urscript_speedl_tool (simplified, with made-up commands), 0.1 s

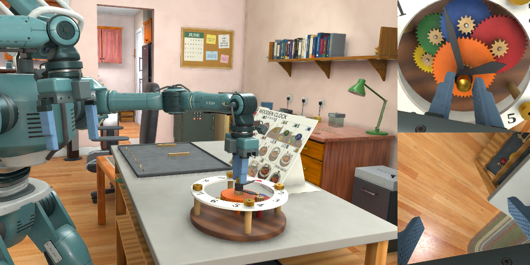R -249 141 690, 12 99 -4, 36 0 93, 110. L 124 295 950, 0 100 1, 40 1 -92, 25. Base. Camera 424, 0 17 98, 100 -3 0

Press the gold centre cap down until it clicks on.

right: speedl(in_tool([0.000, 0.000, 0.000, 0.00, 0.00, 0.00]), a=5)
right: rq_move(0)
left: speedl(in_tool([0.005, -0.002, -0.036, 0.00, 0.00, 0.00]), a=5)
left: rq_move(198)
set_base([0.000, 0.000, 0.00])
